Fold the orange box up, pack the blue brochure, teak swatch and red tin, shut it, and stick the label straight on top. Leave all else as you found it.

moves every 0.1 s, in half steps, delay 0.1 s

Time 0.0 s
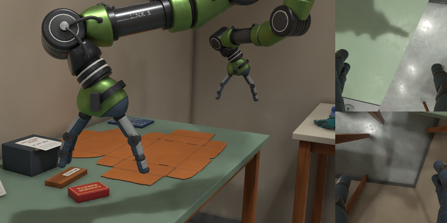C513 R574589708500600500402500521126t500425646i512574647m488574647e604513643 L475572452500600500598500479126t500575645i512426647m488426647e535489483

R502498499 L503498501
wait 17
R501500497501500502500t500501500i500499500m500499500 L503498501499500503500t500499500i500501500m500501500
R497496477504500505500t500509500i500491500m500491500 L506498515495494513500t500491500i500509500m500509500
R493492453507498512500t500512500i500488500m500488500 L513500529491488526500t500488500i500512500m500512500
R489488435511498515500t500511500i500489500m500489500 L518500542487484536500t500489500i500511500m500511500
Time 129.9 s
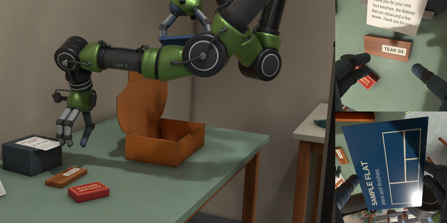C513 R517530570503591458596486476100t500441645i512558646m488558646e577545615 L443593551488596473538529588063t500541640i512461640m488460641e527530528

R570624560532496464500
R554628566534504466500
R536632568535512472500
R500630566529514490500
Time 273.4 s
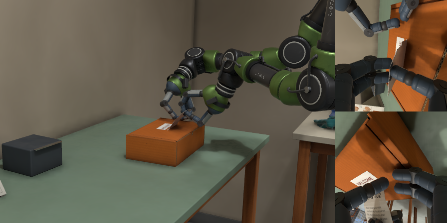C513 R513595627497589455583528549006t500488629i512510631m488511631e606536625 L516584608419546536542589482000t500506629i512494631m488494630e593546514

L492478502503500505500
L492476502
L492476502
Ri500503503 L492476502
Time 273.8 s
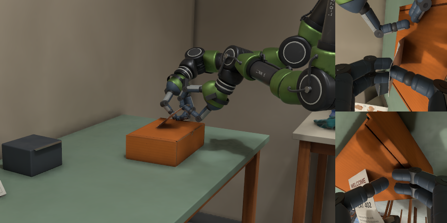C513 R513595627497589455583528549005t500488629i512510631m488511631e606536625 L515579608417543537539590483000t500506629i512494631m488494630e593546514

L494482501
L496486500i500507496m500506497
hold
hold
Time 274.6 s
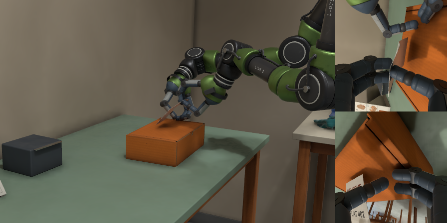C513 R513595627497589455583528549005t500488629i512510631m488511631e606536625 L514576609417542537539591483000t500506629i512494631m488494630e593546515

R500490500498494505500i500504503 L487500506
R497472504501488511500 L472500512500502500500
R491466509504480521500 L463502516
R486466512505472529500i500500499 L467504514500504500500
R482474513508468534500i500498498 L480512510
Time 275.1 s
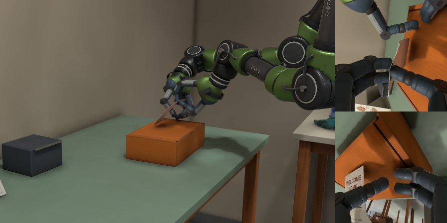C513 R512592628495589455579531553007t500488629i512513633m488511631e606536625 L511576610417543537539590483000t500506629i512494631m488494630e591546517

R479480513509464536500i500497497 L493520504
R479484513511464535500 L505528497t500495497i500507495
R479486511511464535500 L511530495499500498500
R477484512511464535500 L514530493497500495500
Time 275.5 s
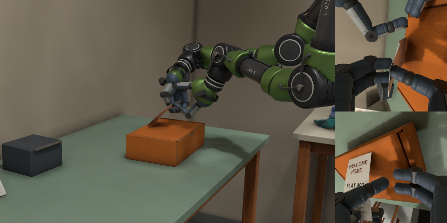C513 R509589630486590458560541568006t500488629i512511631m488511631e604534628 L508579612418542538539591482000t500506629i512494630m488494630e590546519

R478486509510466533500 L516528492496500491500
R474492488506474526500 L516528492494500487500
R471500465504482518500 L516526492492500484500
R467508438503490510500 L514526493491500478500
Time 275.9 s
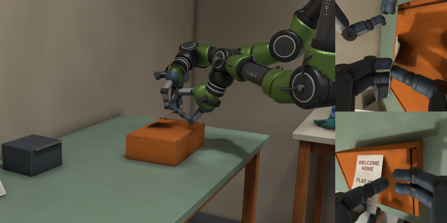C513 R504587632478589459538546580006t500488629i512511631m488511631e600531630 L510584611420547537542588480000t500507629i512494630m488494630e591546518

R465512421 L513526491489500474500
R464512415 L510526493488500472500
R468516418 L509522496487500473500
R472520431 L507518496488500477500
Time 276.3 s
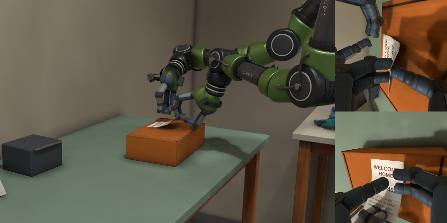C513 R499588621476588459532547582006t500488629i512511631m488511631e597530626 L513589610426559534553581476000t500507629i512494630m488494630e589545521

R481528449 L507516496490500480500
R489532470
R497530486 L504504498496500493500
R501526493
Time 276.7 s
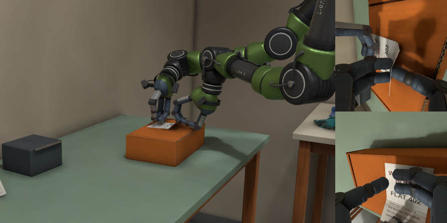C513 R495593612476588459533547582006t500488629i512511631m488511631e594529623 L514592609434568530562573471000t500507629i512494630m488494630e586545524

R503524496
hold
Rm500503502
Ri500502502m500504503
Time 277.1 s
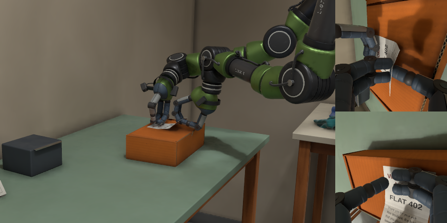C513 R494595612475588460533546582003t500488629i512509629m488508628e592528624 L514592609435569530563572471000t500507629i512494630m488494630e586544525

hold
Rm500505504
Ri500503503m500506505
Ri500504503 Lt500497498i500504498m500503498
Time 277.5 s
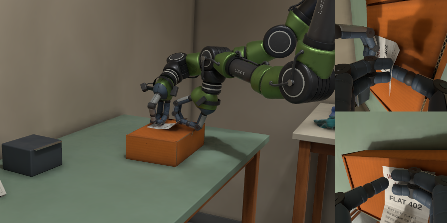C513 R494595612476589461533546583003t500488629i512509629m488508628e592528624 L514592609435569530563572471000t500507629i512494630m488494630e586544525

Rm500507505 Lt500499500i500501500m500501500
Rm500507505 Lt500502500i500498500m500498500
Ri500504502m500507505 Lt500503500i500497500m500497500
Rm500508505 Lt500504500i500496500m500496500
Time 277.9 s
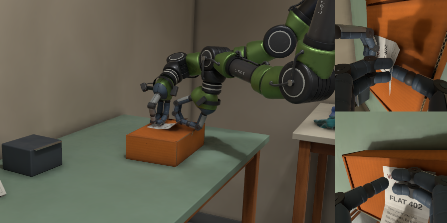C513 R494594612476589461533545583004t500488629i512509630m488508630e592528623 L514592609435570530563572471000t500508630i512494631m488493631e586544525

Ri500504502 Lt500507500i500494500m500494500
Lt500507500
Ri500504502 Lt500506500i500496500m500496500
Ri500505502m500508504
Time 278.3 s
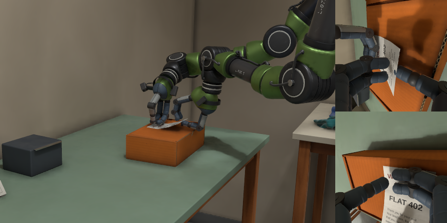C513 R494594612476589461533545583004t500488629i512510630m488509630e592528623 L514592609435570530563572471009t500514630i512488630m488488631e586544525

hold
Rm500509504 L499498498
L499492498t500500499
L499490498t500499499
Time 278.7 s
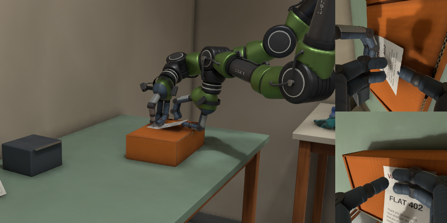C513 R494594612476589461533545583005t500488629i512510631m488509631e592528623 L514592609435569530563572471014t500517630i512486630m488486631e585544525

Ri500504502m500509504
Rm500509505 Lt500498499
hold
L505500497t500498499
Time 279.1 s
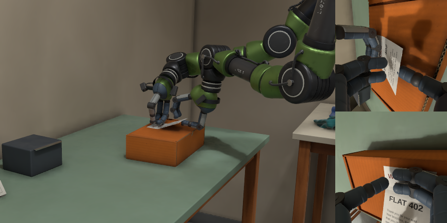C513 R494594612476589461533545583005t500488629i512511631m488510630e592528623 L514591609435569530563572471013t500517630i512486630m488486631e585544525

L509500496
L513500494t500498499
L516498492
Ri500504503 L516498492
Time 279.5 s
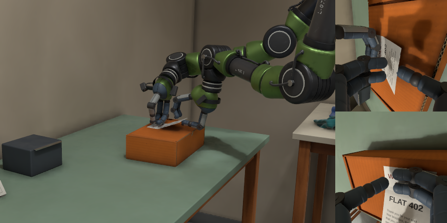C513 R494594612476589461533545583005t500488629i512511631m488510631e592528623 L514591609434569530563572471012t500516630i512486630m488486631e586544525

hold
hold
Ri500504502
Rm500509505
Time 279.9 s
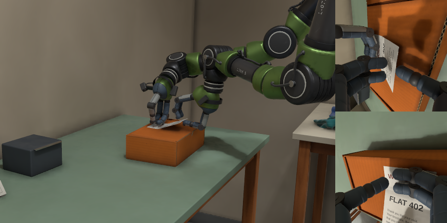C513 R494594612476589461534545583005t500488629i512511631m488510631e592528623 L516591608435570530563572471011t500515629i512486630m488486631e587545524

Lt500501501
Rm500509504
Ri500503501
hold
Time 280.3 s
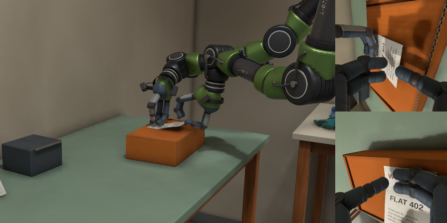C513 R494594612476589461533545583005t500488629i512511631m488510631e592528623 L516591608435570530563572471011t500515629i512486630m488486631e587545524

L498500501
hold
hold
hold
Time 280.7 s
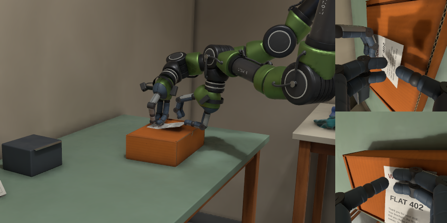C513 R494594612476589461533545583005t500488629i512511631m488510631e592528623 L516591608435570530563572471011t500515630i512486630m488486631e587545524

Ri500503501
hold
hold
L507500496
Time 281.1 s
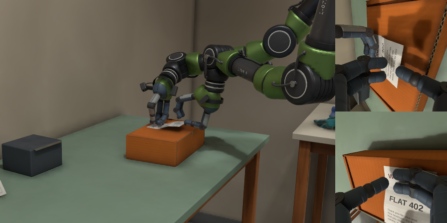C513 R494594612476589461533545583005t500488629i512511631m488510631e592528623 L516591608435570530563572471011t500515630i512486630m488486631e587545524

L514500493
L525500487
Ri500502502 L530502485
L530500485
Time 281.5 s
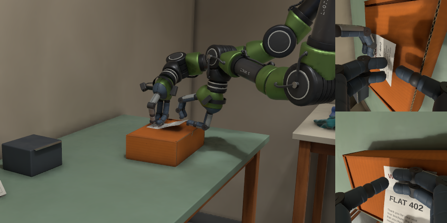C513 R494594612476589461533545583005t500488629i512511631m488510631e592528623 L519591607435570530563572471011t500515630i512486630m488486631e588545522

L527500487
L518500491
Ri500502501
hold
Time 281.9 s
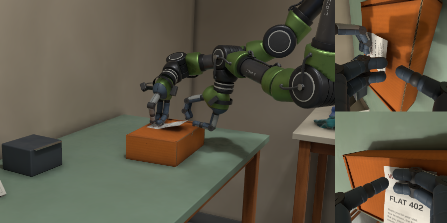C513 R494594612476589461533545583005t500488629i512511631m488510631e592528623 L523591605435569530563572471011t500515630i512486630m488486631e590546519

Rm500510504
hold
hold
Rm500510504
Ri500502501
